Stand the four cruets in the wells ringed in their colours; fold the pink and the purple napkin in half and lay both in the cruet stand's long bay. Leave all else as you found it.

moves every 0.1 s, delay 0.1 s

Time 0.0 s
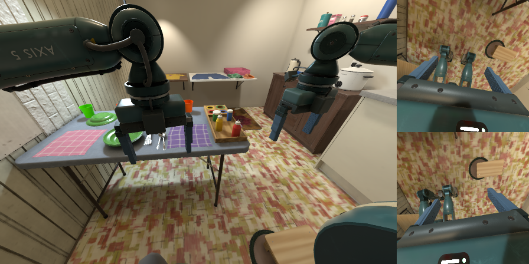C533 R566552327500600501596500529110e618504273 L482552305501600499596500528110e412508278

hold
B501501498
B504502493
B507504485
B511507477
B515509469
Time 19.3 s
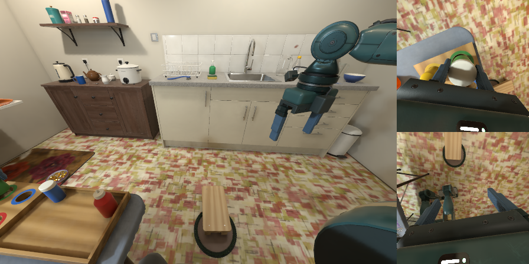C533 R566552327500600501596500529110e618504273 L327596319484598513563500578055e374540247

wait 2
L500501499
L501502499
L501503499
L501504500
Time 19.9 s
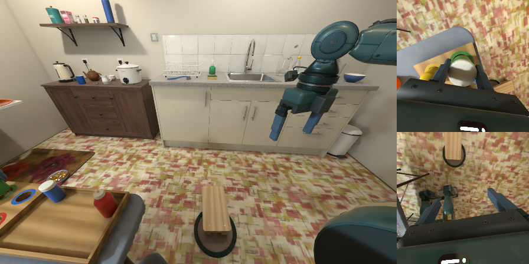C533 R566552327500600501596500529110e618504273 L327597319484598513563500578055e373540247

L500505500
L500505500
L500505500
L501505500
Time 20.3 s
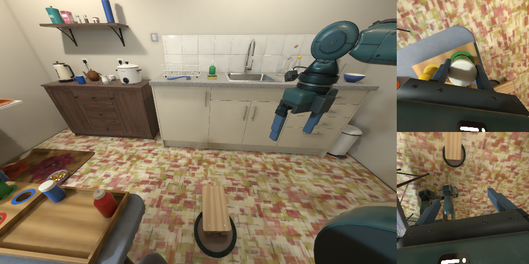C533 R566552327500600501596500529110e618504273 L327599319484598513563500578055e373541247

L501505500
L500505500
L500505500
L500505500
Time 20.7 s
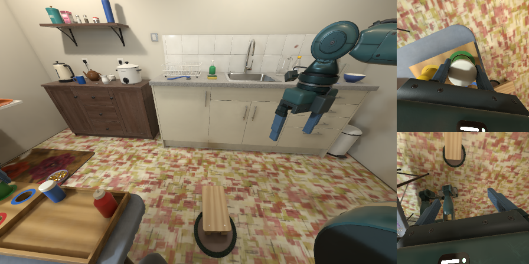C533 R566552327500600501596500529110e618504273 L327602319484598513563500578055e374542247

L500505500
L500505500
L500505500
L500505500
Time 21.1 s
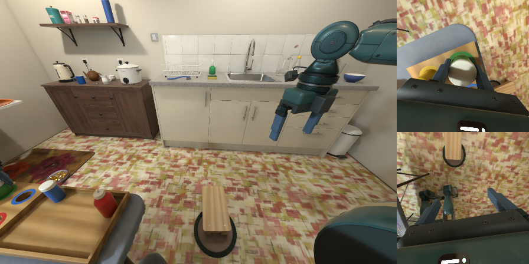C533 R566552327500600501596500529110e618504273 L327604319484598513563500578055e374543247

L500504500
hold
L500500500
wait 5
L500500500500500500522
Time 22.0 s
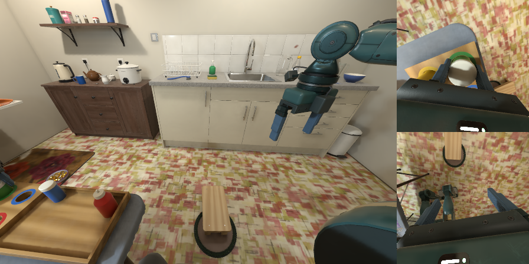C533 R566552327500600501596500529110e618504273 L327605319484598513563500578055e374543247

hold
hold
hold
hold
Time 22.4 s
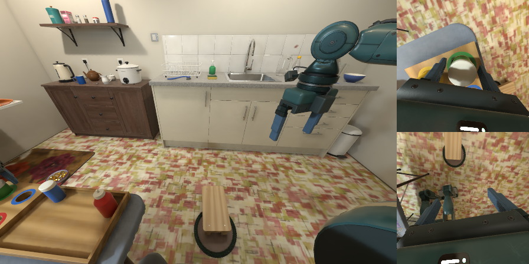C533 R566552327500600501596500529110e618504273 L327605319484598513563500578077e374543247

L500494500
L501484500500500500486
L507473500500500499500
L516465500
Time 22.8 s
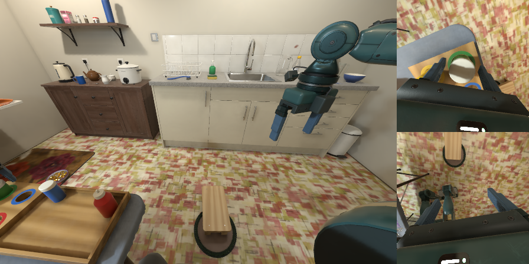C533 R566552327500600501596500529110e618504273 L328598319484598513563500578067e373540246

L529470499498499497500
L541483499497498495500
L549494500496498495500
L552499499496497495500
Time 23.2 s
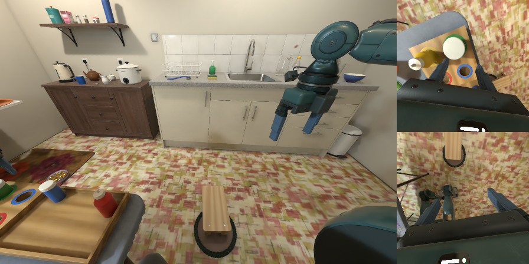C533 R566552327500600500596500529110e618504273 L344590319489599509562500579063e371537241

L553500499496497494500
L553500500496498494500
L552501500496498494500
L549501500497498494500e502496506
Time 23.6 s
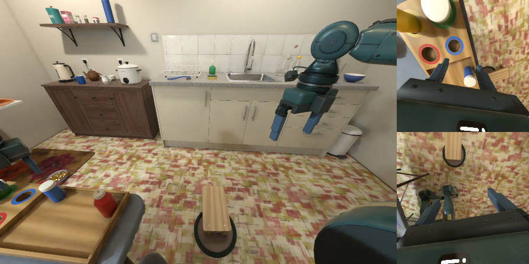C533 R566552327500600500596500529110e618504273 L367589318496600503559500581063e371537241

L537504499497499496500e502497505
L522510500498499498500
L510511500
L503506500500500499500
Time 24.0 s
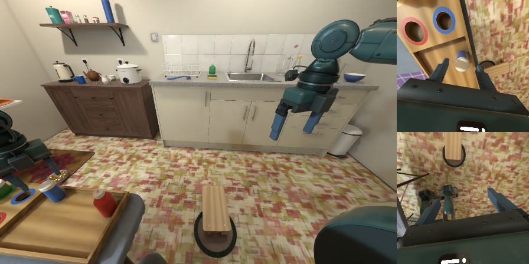C533 R566552327500600500596500529110e618504273 L378592318500600500557500582063e372536242

hold
hold
hold
L501507499
L502514498
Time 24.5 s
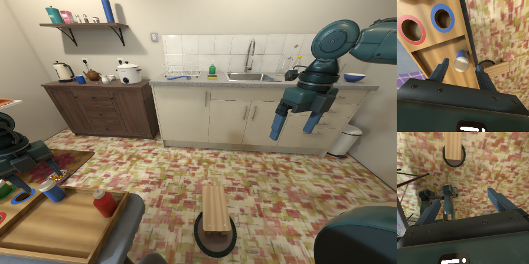C533 R566552327500600501596500529110e618504273 L378593318500600500557500582063e372537242

L502520498
L501522499
L500520500
L500514500
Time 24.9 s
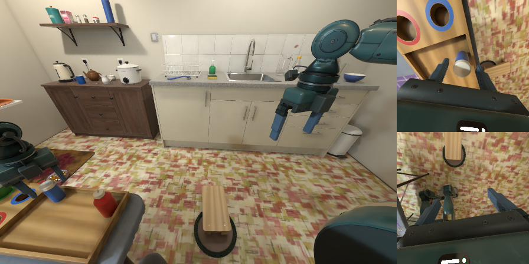C533 R566552327500600501596500529110e618504273 L378601317500600500557500582063e372540242

L500507500
hold
L500500500
L500500500500500500466
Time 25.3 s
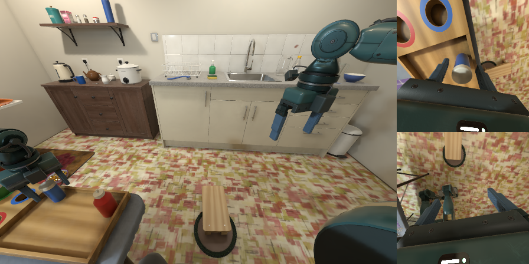C533 R566552327500600501596500529110e618504273 L378604317500600500557500582063e372540242

hold
hold
hold
hold
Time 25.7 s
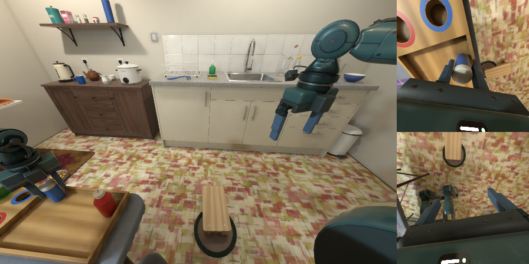C533 R566552327500600501596500529110e618504273 L378604317500600500557500582037e372540242

hold
L500498500
L500490500
L498481500500500500490
L486479499
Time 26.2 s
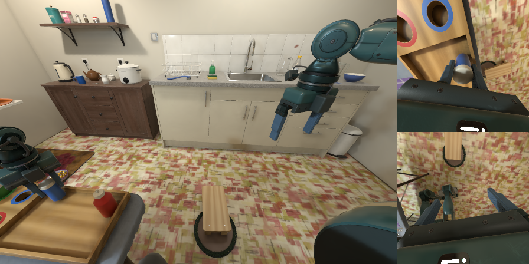C533 R566552327500600501596500529110e618504273 L378600317500600500557500582036e372539242

L472482499
L461487498
L456492498
L456495498
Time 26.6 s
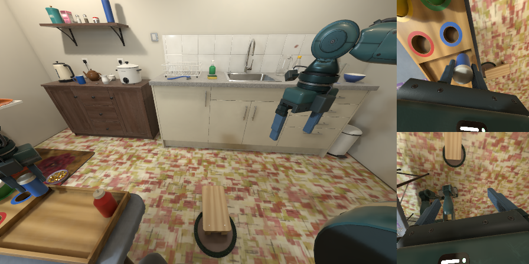C533 R566552327500600501596500529110e618504273 L363594317501600500557500582036e371538241

L461497499
L474504500
L487510500
L495508500
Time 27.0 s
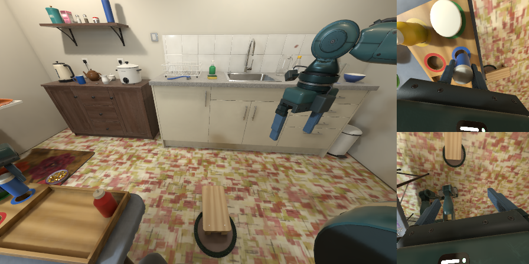C533 R566552327500600501596500529110e618504273 L351595316500600500557500582036e372539244

hold
hold
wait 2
L501501499
L502502498
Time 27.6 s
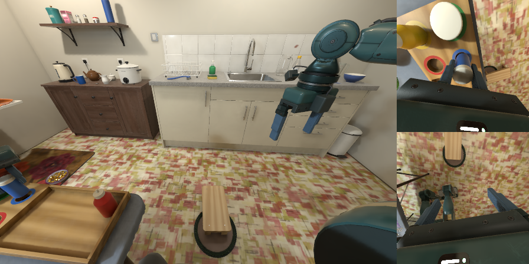C533 R566552327500600501596500529110e618504273 L351596316500600500557500582036e372539244

L501504497
L501505498
L500505500
L500505500
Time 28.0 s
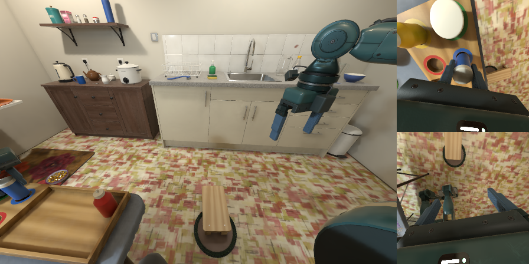C533 R566552327500600501596500529110e618504273 L351598316500600500557500582036e372540243

L500506500
L500506500
L500505500
L500505500
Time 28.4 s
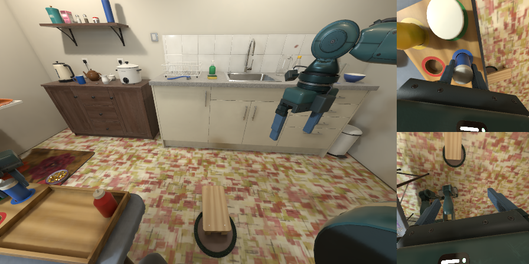C533 R566552327500600501596500529110e618504273 L351600316500600500557500582036e372541243

L500505500
L500505500
L500505500
L500506500
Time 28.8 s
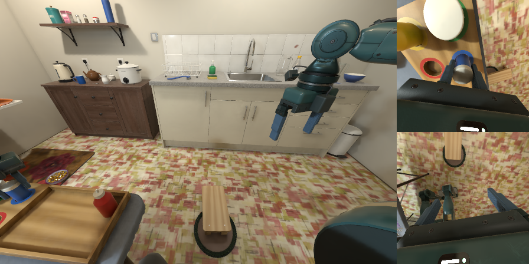C533 R566552327500600501596500529110e618504273 L351602316500600500557500582036e372541243

L500506500
L500505500
L500504500
L500500500
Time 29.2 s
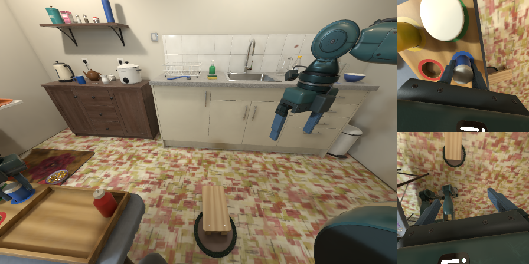C533 R566552327500600501596500529110e618504273 L351604316500600500557500582036e372542243

hold
hold
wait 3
L500500500500500500523
hold
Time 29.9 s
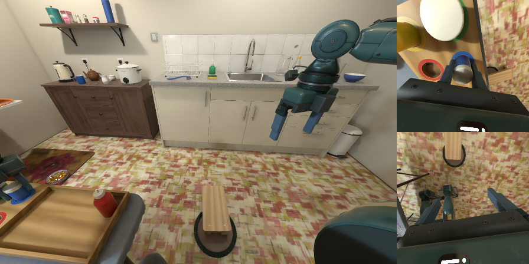C533 R566552327500600501596500529110e618504273 L351604316500600500557500582036e372542243

hold
hold
hold
L500493500
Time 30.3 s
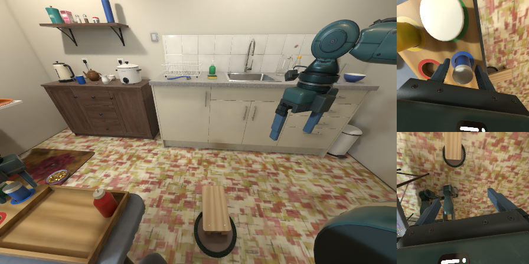C533 R566552327500600501596500529110e618504273 L351604316500600500557500582059e372542243

L500481500500500500514
L506468500
L514458499
L527461497499499499500
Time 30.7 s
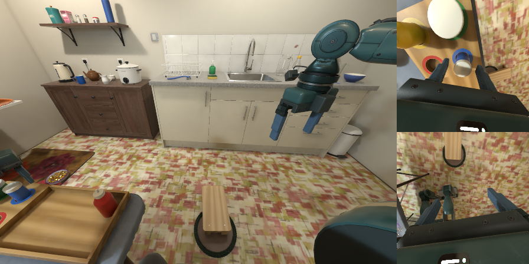C533 R566552327500600501596500529110e618504273 L353594316500600500557500582072e372538242

L541472496499497499500
L550485496500497500500
L554494496500497500500
L555499495500497500500
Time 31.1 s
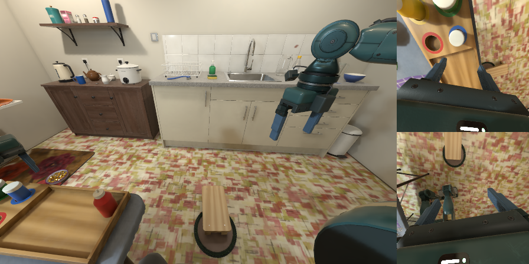C533 R566552327500600500596500529110e618504273 L371584314500600500555500584073e371535238

L556501495500497499500e501497503
L556501495500497499500e502495505
L556501495500497499500
L556501495
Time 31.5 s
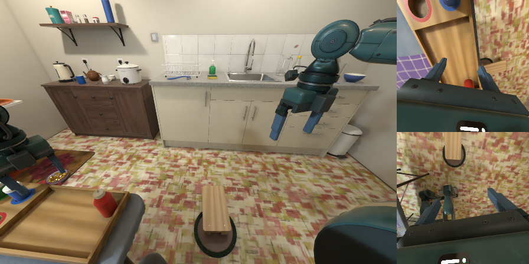C533 R566552327500600501596500529110e618504273 L394583311500600500551500586073e371534240

L556500495499498499500
L554500496499497499500
L552500496500497500500
L543501496500498500500
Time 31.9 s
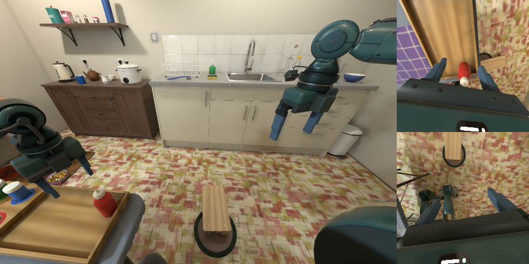C533 R566552327500600500596500529110e618504273 L418583309500600500547500588073e375533249

L532500497e508495515
L518500499500499499500
L507500499
hold
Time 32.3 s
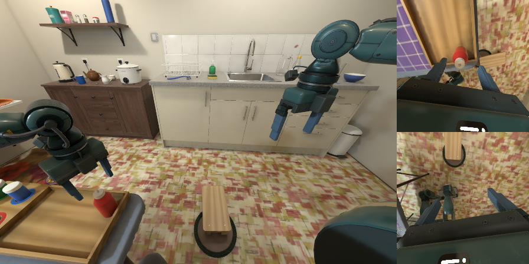C533 R566552327500600500596500529110e618504273 L429583308500600500546500589073e377532253

hold
hold
L500508498
L501517495
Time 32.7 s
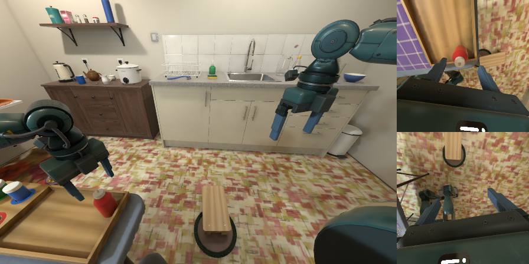C533 R566552327500600501596500529110e618504273 L429585307500600500546500589073e377532253

L501525495
L500528497
L500530498
L500529499
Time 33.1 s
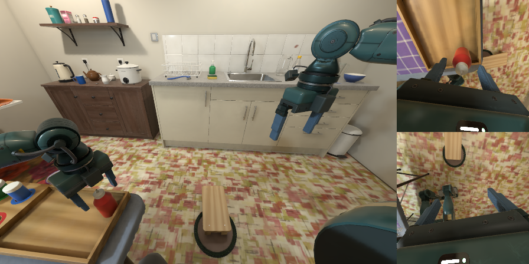C533 R566552327500600501596500529110e618504273 L430596306500600500546500589073e376538252

L500524500
L500517500
L500509500
hold
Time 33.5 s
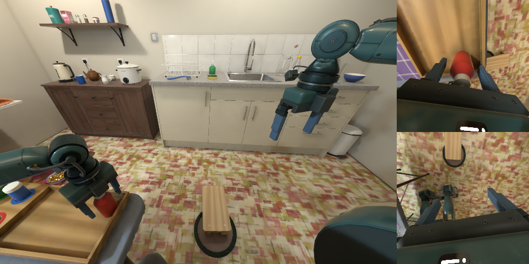C533 R566552327500600501596500529110e618504273 L430604306501600500546500589073e376541253

hold
L500500500500500501466
hold
hold
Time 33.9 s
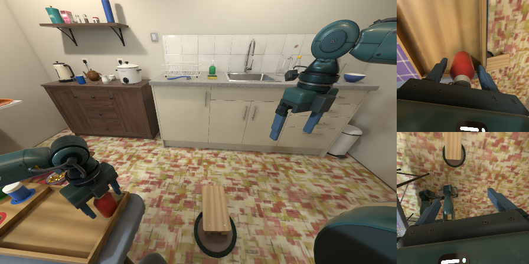C533 R566552327500600501596500529110e618504273 L430604306500600500546500589062e376541253

hold
hold
hold
L500498500
L500488500
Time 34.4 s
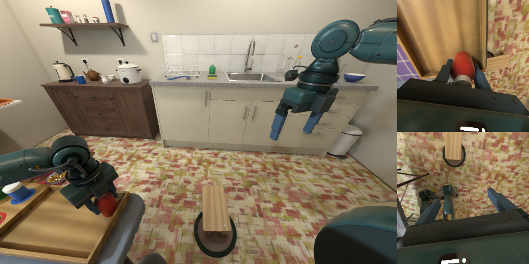C533 R566552327500600501596500529110e618504273 L430604306500600500546500589047e376541253

L496478500
L480478497e491489482
L462485494e486492470
L451492493500500499500e485498464
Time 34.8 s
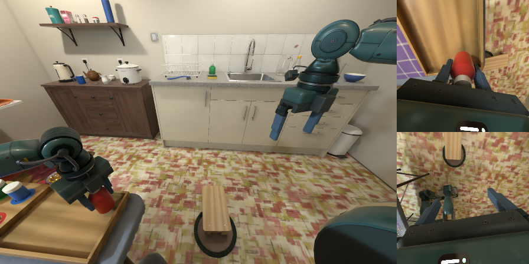C533 R566551327500600500596500529110e618504273 L424596305500600500546500589047e373537246

L448495492e487502464
L446498491e490503467
L446498491e493502471
L446497492e495501475
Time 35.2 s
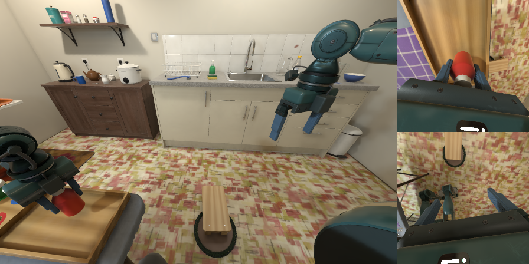C533 R566552327500600501596500529110e618504273 L401595302501600500546500589047e369539232

L446497492e496501476
L447497492e497501480
L447498492e498502484
L446498492e499501489
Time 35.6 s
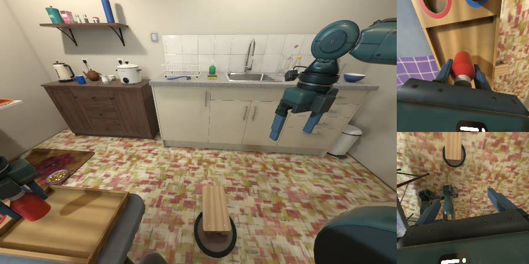C533 R566552327500600501596500529110e618504273 L378594299501600500546500589047e367539223

L446497492e500498492
L449497492e500498495
L454498493
L468505495
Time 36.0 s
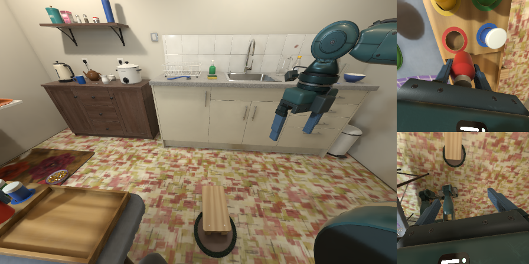C533 R566552327500600500596500529110e618504273 L356593295501600500546499589047e367538221

L483510498
L494509499
hold
hold
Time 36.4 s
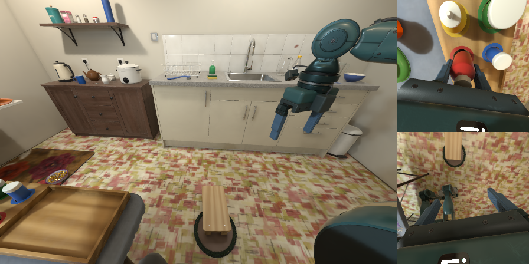C533 R566551327500600501596500529110e618504273 L349596294500600500546500589047e367539221

L500499500
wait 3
L501500500
L502502499
L501503499
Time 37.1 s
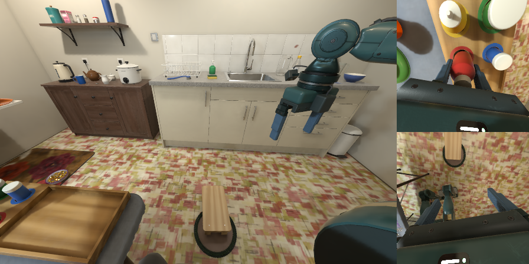C533 R566551327500600501596500529110e618504273 L349596294500600500546500589047e367539221

L500504499
L500505500
L501505500
L501505500
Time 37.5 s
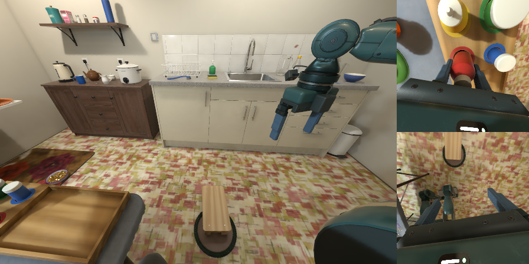C533 R566551327500600501596500529110e618504273 L349599294500600500546500589047e367540221

L500505500
L500505500
L500505500
L500505500
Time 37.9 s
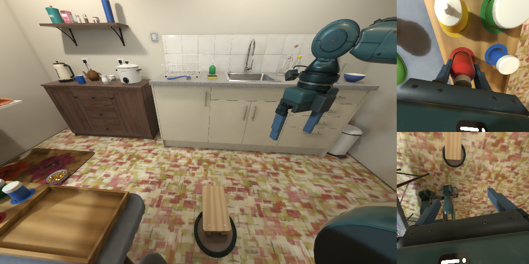C533 R566551327500600501596500529110e618504273 L349601294500600500546500589047e367540221

L500505500
L500505500
L500504500
L500504500
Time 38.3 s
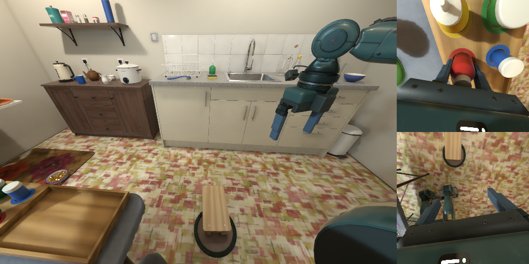C533 R566551327500600501596500529110e618504273 L349603294500600500546500589047e367541221

L500505500
L500504500
L500499500
hold
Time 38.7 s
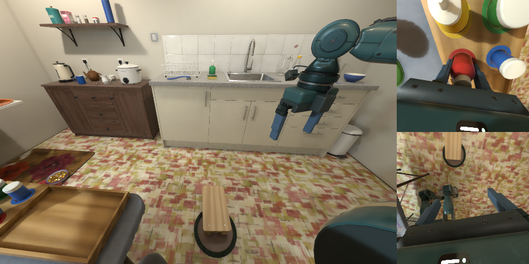C533 R566552327500600501596500529110e618504273 L349604294500600500546500589047e367541221

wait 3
L500500500
hold
hold
R501501502501501502500
R502503504502502504500
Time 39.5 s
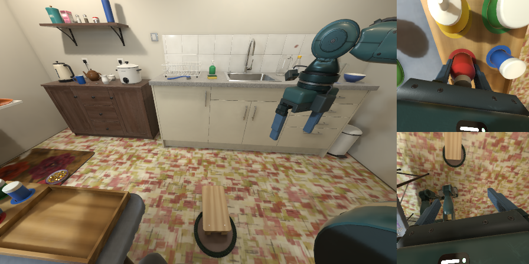C533 R566551327499600501596500529110e619505273 L349604294500600500546500589047e367541221

R503505506502503505500
R503506508503503507500e508514497
R503507511504503509500e510517495
R503508513504504510500
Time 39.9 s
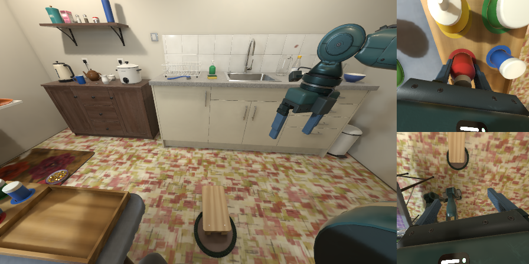C533 R567554330490599505596508525110e622511271 L349604294500600500546500589047e367541221

R501510514504505511500
R499512516505505513500e511532500
R495514518506504514500e509533501
R491514520506503515500
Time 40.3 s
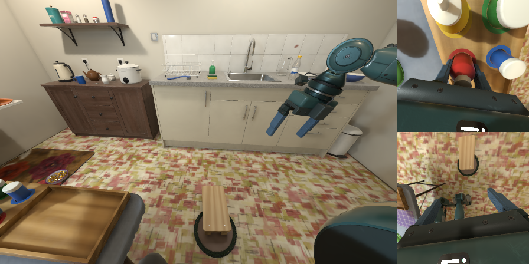C533 R568558337473595513595524520110e627524271 L349604294500600500546500589047e367541221

R486515522506502516500
R479515524506502516500e500543513
R471515524506501516500e496544518
R464514525505499516500e491543522
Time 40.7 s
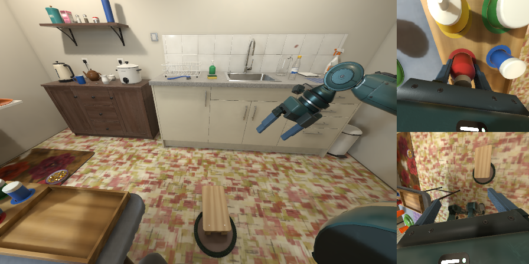C533 R560564346452585522587544520110e627542277 L349604294500600500546500589047e367541221

R456509525506496516500e485541526
R449506523506493515500e479537531
R444505519506491512500e474534533
R439502515507488510500e467529537
